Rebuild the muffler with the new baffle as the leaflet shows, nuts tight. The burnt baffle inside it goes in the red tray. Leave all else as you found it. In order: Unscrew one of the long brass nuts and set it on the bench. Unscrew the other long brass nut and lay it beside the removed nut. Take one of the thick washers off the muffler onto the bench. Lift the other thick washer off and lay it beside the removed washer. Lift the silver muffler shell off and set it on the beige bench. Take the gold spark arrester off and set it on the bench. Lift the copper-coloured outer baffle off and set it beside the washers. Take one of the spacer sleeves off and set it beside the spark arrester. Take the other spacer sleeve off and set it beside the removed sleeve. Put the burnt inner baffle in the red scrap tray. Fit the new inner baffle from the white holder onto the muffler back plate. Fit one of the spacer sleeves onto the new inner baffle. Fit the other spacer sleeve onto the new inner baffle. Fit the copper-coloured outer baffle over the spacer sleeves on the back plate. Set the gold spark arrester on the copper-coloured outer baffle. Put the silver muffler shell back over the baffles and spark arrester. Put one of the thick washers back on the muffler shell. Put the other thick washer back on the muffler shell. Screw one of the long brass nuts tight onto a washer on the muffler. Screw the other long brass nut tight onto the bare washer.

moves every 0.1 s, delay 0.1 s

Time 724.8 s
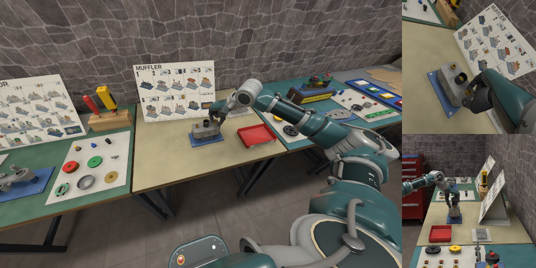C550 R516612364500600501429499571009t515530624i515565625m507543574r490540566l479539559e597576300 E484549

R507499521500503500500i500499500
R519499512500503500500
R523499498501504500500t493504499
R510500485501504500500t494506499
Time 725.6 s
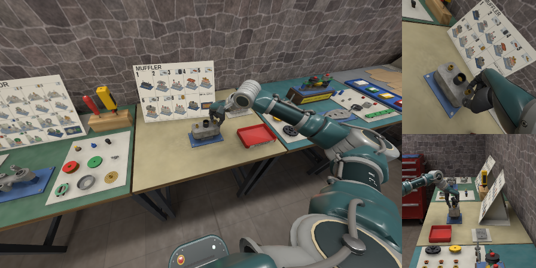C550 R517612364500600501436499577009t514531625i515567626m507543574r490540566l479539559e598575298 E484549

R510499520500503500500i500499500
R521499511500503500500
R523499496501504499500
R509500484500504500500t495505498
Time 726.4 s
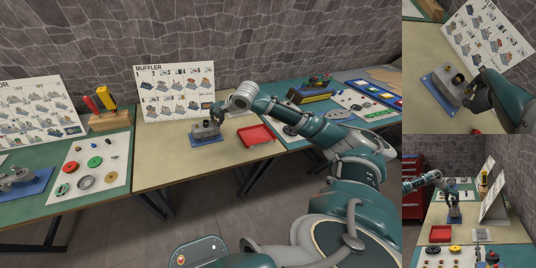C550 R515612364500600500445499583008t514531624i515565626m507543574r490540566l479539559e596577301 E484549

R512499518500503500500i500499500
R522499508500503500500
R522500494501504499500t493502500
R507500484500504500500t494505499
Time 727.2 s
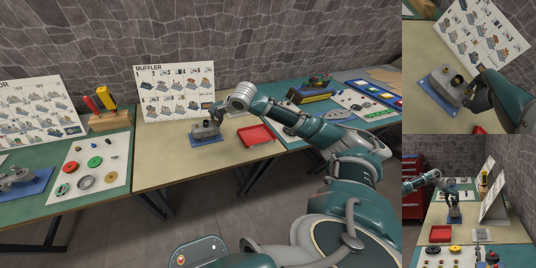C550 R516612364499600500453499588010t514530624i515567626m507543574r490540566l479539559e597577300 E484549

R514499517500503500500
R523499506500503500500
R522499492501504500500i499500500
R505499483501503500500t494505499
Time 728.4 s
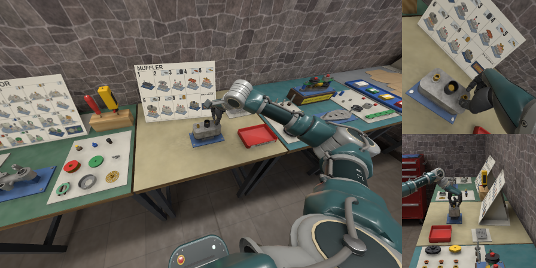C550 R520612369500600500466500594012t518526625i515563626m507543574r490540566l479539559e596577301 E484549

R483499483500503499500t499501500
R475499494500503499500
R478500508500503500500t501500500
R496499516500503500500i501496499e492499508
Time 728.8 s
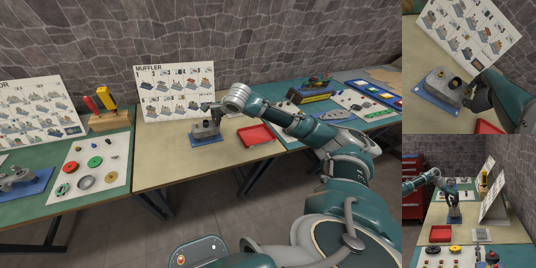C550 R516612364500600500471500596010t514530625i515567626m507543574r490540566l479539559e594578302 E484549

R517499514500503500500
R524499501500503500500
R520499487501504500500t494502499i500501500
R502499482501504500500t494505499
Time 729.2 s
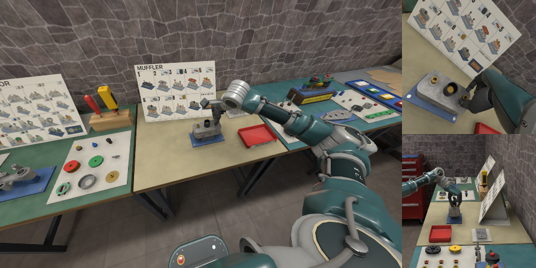C550 R521612368500600500477500597010t517528625i516563625m507543574r490540566l479539559e597576300 E484549

R481499485500503500500t498501500
R474500498500503500500
R479500511500502500500t501500500i501496499
R499499516500503500500t501500500
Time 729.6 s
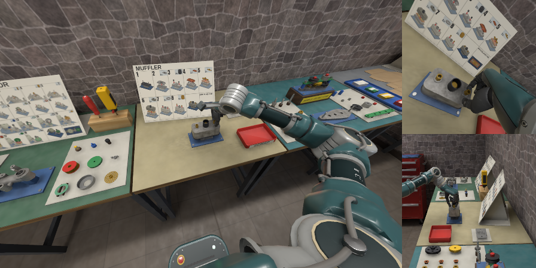C550 R514612365500600501482499598009t514530625i515565626m507543574r490540566l479539559e591579305 E484549

R519499511500503500500
R525499498500504500500
R518499486500504499500t493502499
R500500482500503500500t494504499
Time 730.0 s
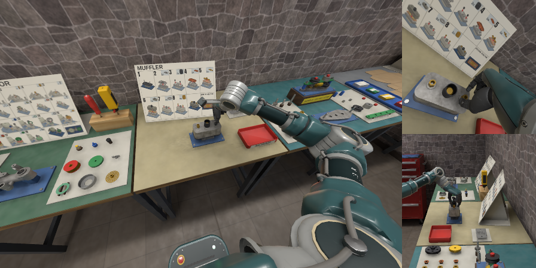C550 R521611368500600501487499599010t517529625i516563625m507543574r490540566l479539559e596578301 E484549

R479500487500503500500t499501499
R474499499500503500500
R481499512500502500500t501500500e483502514
R501499516500503499500
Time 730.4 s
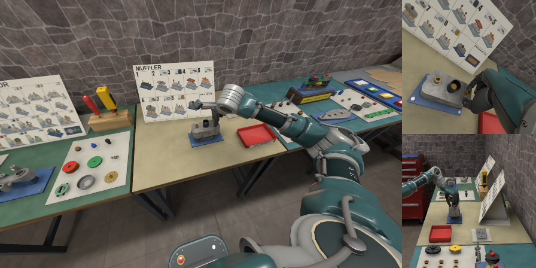C550 R515612365499600500491500600009t514531624i515566626m507543574r490540566l479539559e591580305 E484549

R520499510500503500500
R524499497500504501500
R517500484501504500500
R498500482501503500500t495504499
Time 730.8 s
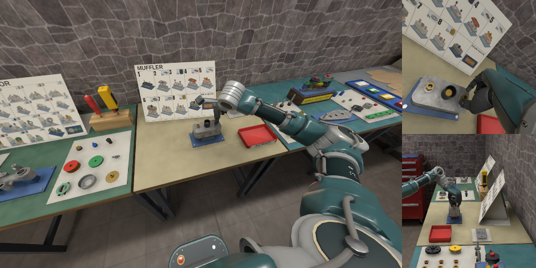C550 R521611368499600500497500600010t516528625i516563625m507543574r490540566l479539559e594578302 E484549

R478499489500503499500t499501500
R474499496
R483499497t501500500
R495499497500500500500i501495500
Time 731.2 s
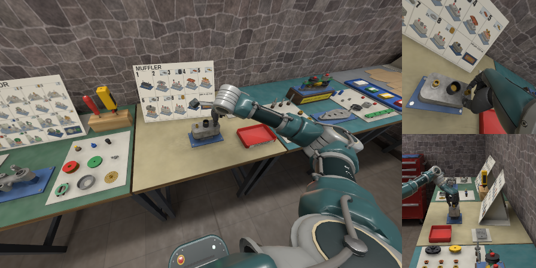C550 R514612364500600500500500600009t514530624i515565625m507543574r490540566l479539559e588580306 E484549

Ri500499500
hold
hold
hold
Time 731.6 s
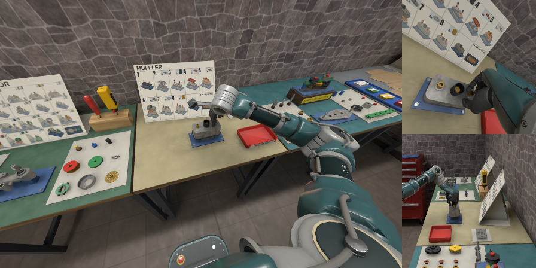C550 R514611364500600500500500600008t515530624i516563625m507543574r490540566l479539559e589580306 E484549

hold
R499500499
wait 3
R499499510500502500500
R502499519500503500500
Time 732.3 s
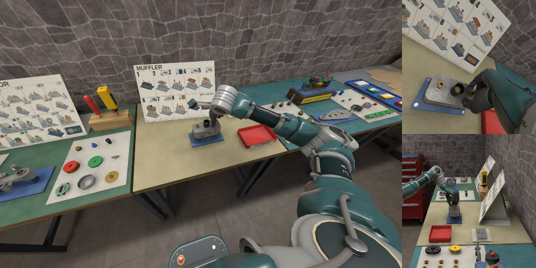C550 R514612364500600500500500600008t515530624i516563625m507543574r490540566l479539559e589580306 E484549

R513499514500503500500
R523499501501503500500
R520499487501504500500e518493487
R508499481500504500500t493505499
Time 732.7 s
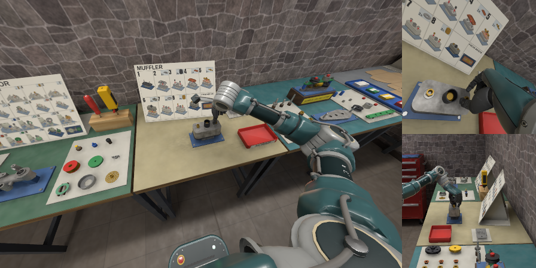C550 R521611368500600500505500600012t519526625i516563625m507543574r490540566l479539559e593579304 E484549

R487499486500503500500
R473500497500503499500t500501500
R479500510500503499500
R493499517500503500500
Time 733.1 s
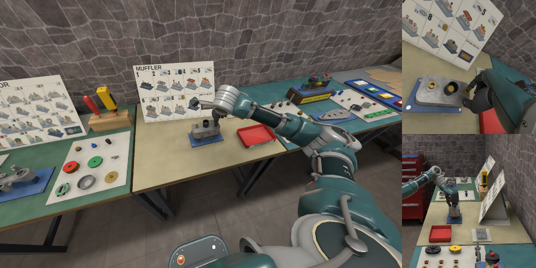C550 R516612365500600501510499599009t514531624i515567626m507544574r490540566l479539559e587580307 E484549

R515498511500504500500
R525499499500503500500
R519500486500503500500
R506500480500504500500t492504499
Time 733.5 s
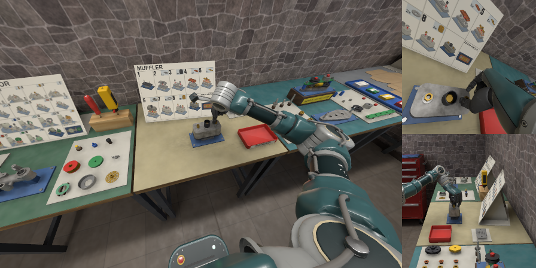C550 R519611369500600500515500599012t522527625i516563625m507543574r490540566l479539559e589580307 E484549

R485499487500503500500
R473499500500503500500t499501500e478504516
R481499513500503500500e481501514
R496500517500503499500t501500500e491499507
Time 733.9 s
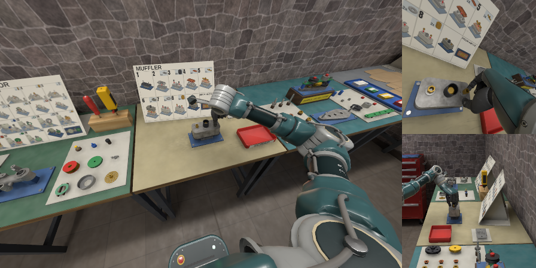C550 R516611365499600500520500598010t514531624i515567626m507543574r490540566l479539559e585581309 E484549

R516499509501504500500
R525499497501503500500
R517500491500503500500
R504500491t492504499
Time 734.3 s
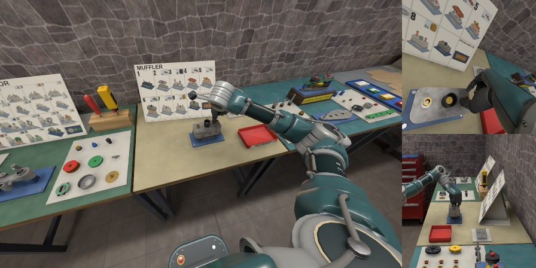C550 R521611368500600501525499597013t520526625i516563625m507543574r490540566l479539559e588580307 E484549

R492500494t496504499
R488500498500500499500t499501500
R491499499
Rt501500500
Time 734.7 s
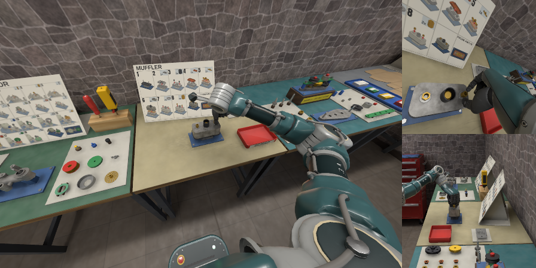C550 R518611367500600500526500596008t514531624i516563625m507543574r490540566l479539559e585581309 E484549

hold
hold
R499500499
hold
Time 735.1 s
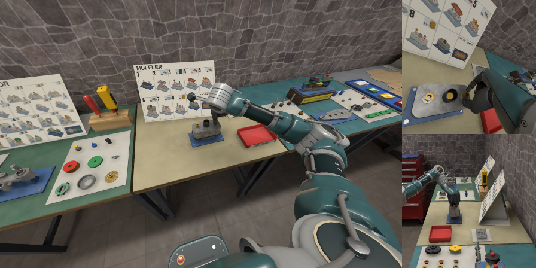C550 R518611367500600500526500596008t515531624i516563625m507543574r490540566l479539559e585581309 E484549

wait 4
R500499498
hold
hold
R499499499
hold
Rt500502500i500498500
Rt500505500i500496500
Ri500496500
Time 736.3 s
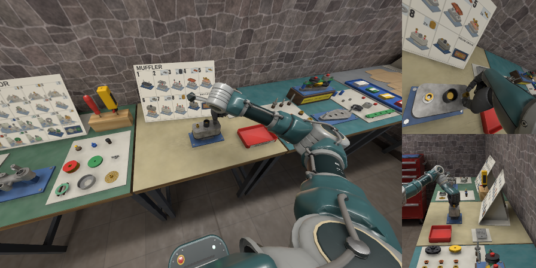C550 R518611367500600500526500596005t515532624i516562625m507543574r490540566l479539559e585581309 E484549

Rt500504500i500495500
Rt500499500i500495500
Rt500502500i500499500
Rt501508498i501494498m500500499r500500499l500500499
Rt502514496i502490496m500500497r500500497l501500497
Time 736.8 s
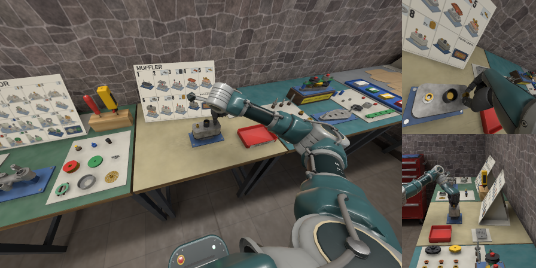C550 R518611367500600500526500596003t515533625i516559626m507543574r490540566l479539559e585581309 E484549

R499499498500498500500t502516495i502487495
R499499499500485500500m500500497r500500497
R499499499500470500500t501516495i502486495m500500497r500500497l501501498
R499499498501464500500m500500497l501500498
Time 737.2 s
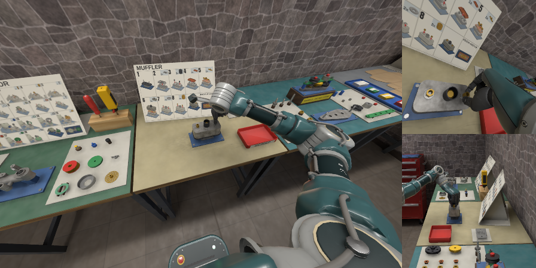C550 R518611367500600500504500600001t515535625i516558625m507544570r490540562l479539556e590579306 E484549

R499499498501463500500m500500497r500500497l500500498
R499499499500463500500t502515495m500500497r500500497l500500498
R499500499500463501500e514490489
R499500499500463501500m500500497r500501498l500501498
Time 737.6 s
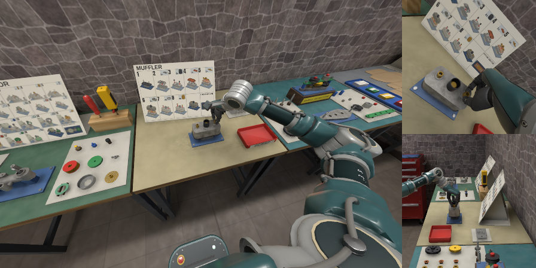C550 R518611367501600500458500591000t515536624i516558625m507544567r490540559l479540554e595577301 E484549

R499499499501463500500
R498500499501463500500m500500497r500501498
R498500499500463500500
R499500499500462500500m500501498r499501499l500501499
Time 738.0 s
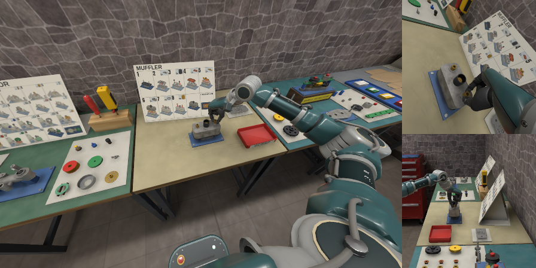C550 R517611367500600501416500555000t515536624i516558625m507544564r491541557l479540552e597575300 E484549

R499500499500462500500
R498500498500463500500
R499500498501464500500r500502499
R499500498501470499500
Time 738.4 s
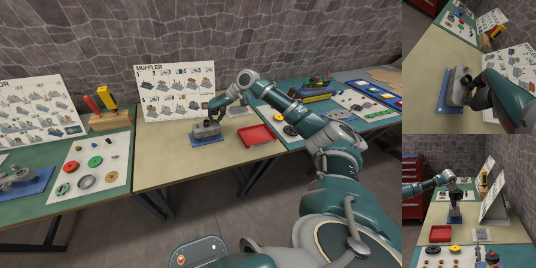C550 R517611367499600500400499503001t515535625i516558625m507545563r490541557l478541551e591577305 E484549

R499500498500478499500
R499499499500488499500
R499498499
R499497498
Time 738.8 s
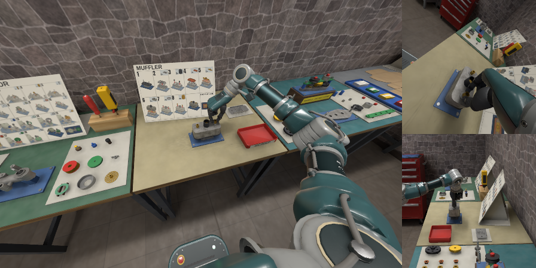C550 R517611367500600500403500475001t515535625i516558625m507545563r490543556l478541551e584578310 E484549

R499497498
R499497499
hold
R500499499
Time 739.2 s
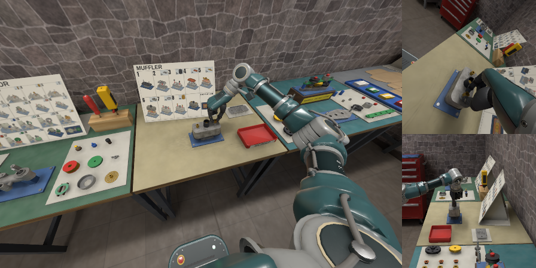C550 R517610367500600501403500475001t515536625i516558625m507545563r490543556l478541551e584578311 E484549

hold
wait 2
R499491498
R499481498
R499470498500501500500e500487503
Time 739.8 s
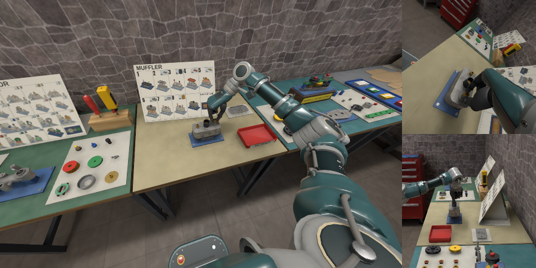C550 R517606366500600501403500476001t515536625i516558625m507545563r490543556l478541551e584576311 E484549

R498467496500504500500e502486502
R490482485500510500500e510495494
R482504472500515500500e518504486
R479519466500518500500
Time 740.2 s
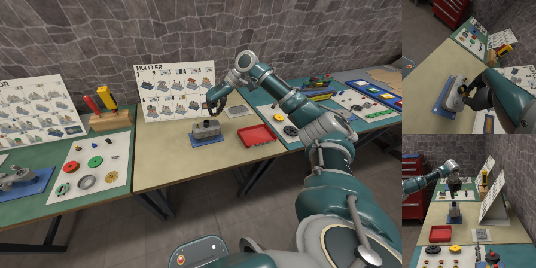C550 R513600361500600501401500489001t515536625i516558625m507545563r490543556l478541551e588574309 E484549

R478524466500518501500
R478527467500518501500
R478528468500518501500
R479527468500518501500
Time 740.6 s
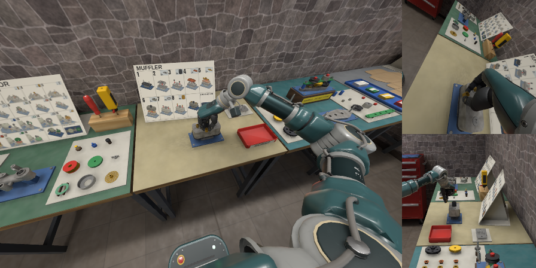C550 R504611347500600501401500516001t515536625i516558625m507545563r490543556l478541551e594577302 E484549

R479527468499518501500
R480528469499518500500
R482530472500518500500
R488531481500515501500
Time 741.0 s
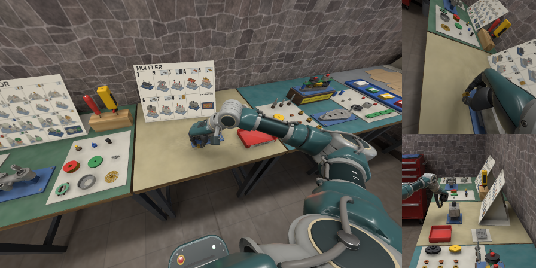C550 R497622336500600500408500539001t515536625i516558625m507545563r490543556l478541551e595581300 E484549

R493530490500510501500
R497524496500505500500
R499516499
R500508499
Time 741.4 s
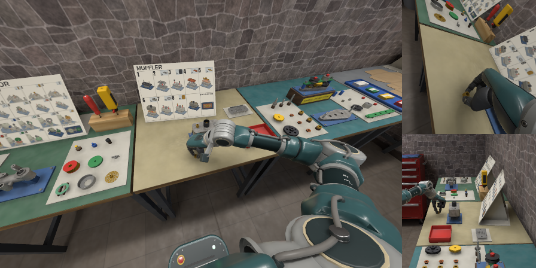C550 R494634333500600500414500550001t515536625i516558625m507545563r490543556l478541551e594587298 E484549

hold
hold
R499500499t501511496i502489496
Rt500504499i500496499
Rt500499500i500501500
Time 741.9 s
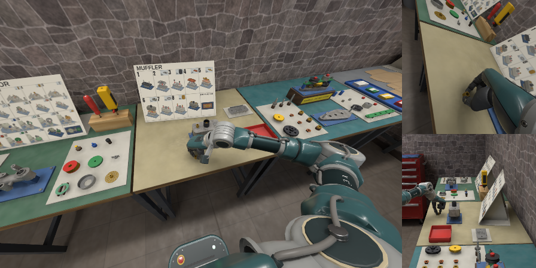C550 R494635333500600500414500550001t515535624i516558625m507545563r490543556l478541551e594588298 E484549

Rt500499500i500502500
Rt500498500i500502500
Rt500498500i499502500
Rt500495500i499505500m500500502r500499501l500499501
Rr500499502l501498503
Ri500503500m500499507r500498506l500498505
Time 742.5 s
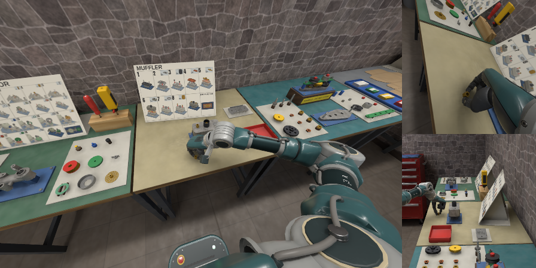C550 R494635333500600500414500550008t515530625i515563626m507545564r490542557l478541552e594588298 E484549

Rm500499504r500499504l500499503
R499498499m499499507r500497504l500500502
R499492499m499500505r500498503l501500502
R500485499m499500505r500499503
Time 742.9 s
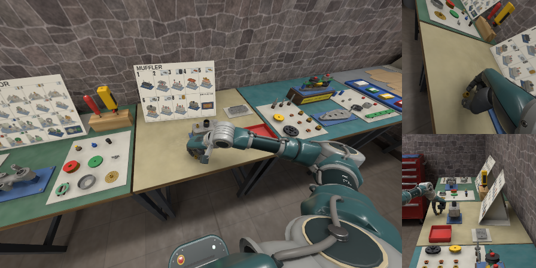C550 R494635333500600500414500550011t515528625i515565626m507544569r490540561l478539555e594588298 E484549

R500478499500503500500
R499474499500506500500r500501501l500500502
R500475502500511500500m500500501r500501501e499491505
R500478505500516500500r500501501l500500502
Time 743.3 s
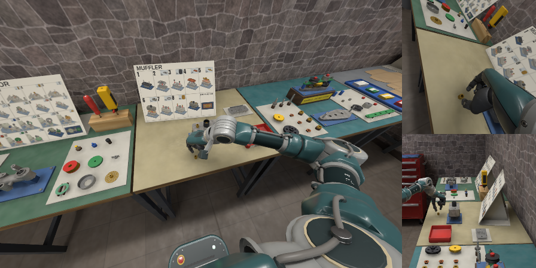C550 R494627333500600500416499554011t515528625i515565626m506544574r490539564l479539558e594586299 E484549

R500481509500518500500r500501501
R499483511500518500500r500500501
R500484513500518499500
R501486513500518499500
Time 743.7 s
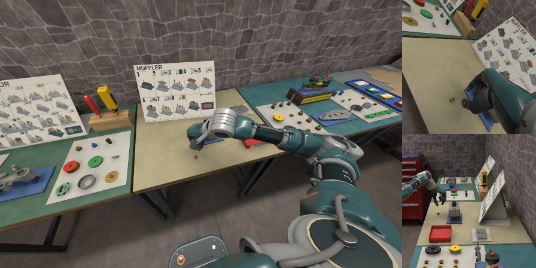C550 R495618337499600500432499573011t515528625i515565626m506543574r490540566l479539559e591584303 E484549

R500486514500519500500
R500486515500519500500
R500486515500518499500
R500486514500518499500
